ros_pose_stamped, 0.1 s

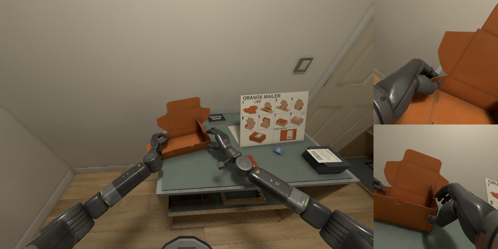R 567 -123 894, 65 49 -58, 64 6 76, 53, tips 15 14 124, 19 83 125, 4 80 125, -12 76 122, -27 78 109. L 621 120 855, 73 -52 -45, -63 -76 -15, 0, tips 17 -42 123, 20 -54 126, 3 -52 125, -13 -49 122, -27 -48 109. Base. Head 0 38. Camera 96 -2 1396, 76 0 -65, 0 -100 0
right_pose: {position: {x: 0.5675, y: -0.1226, z: 0.8941}, orientation: {x: 0.527, y: 0.717, z: 0.438, w: 0.129}}
right_gripper: {position: 0.0527}
right_thumb: {thumb_x: 0.0152, thumb_y: 0.0139, thumb_z: 0.1243}
right_index: {index_x: 0.0187, index_y: 0.0835, index_z: 0.1251}
right_middle: {middle_x: 0.0040, middle_y: 0.0798, middle_z: 0.1252}
right_ring: {ring_x: -0.0123, ring_y: 0.0759, ring_z: 0.1221}
right_little: {little_x: -0.0272, little_y: 0.0783, little_z: 0.1093}
left_pose: {position: {x: 0.6214, y: 0.1200, z: 0.8552}, orientation: {x: 0.787, y: -0.323, z: 0.512, w: 0.118}}
left_gripper: {position: 0.0000}
left_thumb: {thumb_x: 0.0174, thumb_y: -0.0422, thumb_z: 0.1232}
left_index: {index_x: 0.0199, index_y: -0.0545, index_z: 0.1259}
left_middle: {middle_x: 0.0033, middle_y: -0.0521, middle_z: 0.1254}
left_ring: {ring_x: -0.0128, ring_y: -0.0491, ring_z: 0.1218}
left_little: {little_x: -0.0268, little_y: -0.0476, little_z: 0.1086}
base: {forward: 0.0000, left: 0.0000, turn_left: 0.000}
head: {pan: -0.002, tilt: 0.664}

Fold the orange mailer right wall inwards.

right_pose: {position: {x: 0.5677, y: -0.1207, z: 0.8923}, orientation: {x: 0.522, y: 0.725, z: 0.430, w: 0.132}}
right_gripper: {position: 0.0540}
right_thumb: {thumb_x: 0.0153, thumb_y: 0.0135, thumb_z: 0.1243}
right_index: {index_x: 0.0195, index_y: 0.0832, index_z: 0.1253}
right_middle: {middle_x: 0.0040, middle_y: 0.0800, middle_z: 0.1252}
right_ring: {ring_x: -0.0122, ring_y: 0.0761, ring_z: 0.1221}
right_little: {little_x: -0.0273, little_y: 0.0785, little_z: 0.1093}
left_pose: {position: {x: 0.6216, y: 0.1209, z: 0.8506}, orientation: {x: 0.790, y: -0.321, z: 0.509, w: 0.118}}
left_thumb: {thumb_x: 0.0202, thumb_y: -0.0742, thumb_z: 0.1041}
left_index: {index_x: 0.0195, index_y: -0.0318, index_z: 0.1151}
left_middle: {middle_x: 0.0045, middle_y: -0.0428, middle_z: 0.1205}
left_ring: {ring_x: -0.0117, ring_y: -0.0436, ring_z: 0.1189}
left_little: {little_x: -0.0266, little_y: -0.0474, little_z: 0.1082}
base: {forward: -0.0001, left: 0.0000, turn_left: 0.000}
head: {pan: -0.003, tilt: 0.663}
